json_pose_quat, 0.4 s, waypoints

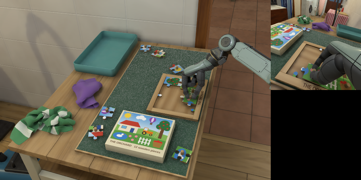R 451 137 875, -22 33 -92, 85 53 -2, 0, tips 19 42 148, 22 67 150, 8 54 76, -14 51 67. Camera -191 860 1674, 64 -44 -62, -60 -80 -6
{"arm": {"position": [0.451, 0.137, 0.875], "rotation": [0.182, -0.477, -0.855, -0.091], "gripper": 0.000, "thumb": [0.019, 0.042, 0.148], "index": [0.022, 0.067, 0.150], "middle": [0.008, 0.054, 0.076], "ring": [-0.014, 0.051, 0.067]}}

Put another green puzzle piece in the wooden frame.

{"arm": {"position": [0.451, 0.137, 0.864], "rotation": [0.181, -0.478, -0.855, -0.092], "thumb": [0.021, 0.052, 0.145], "index": [0.024, 0.057, 0.147], "ring": [-0.013, 0.051, 0.068]}}
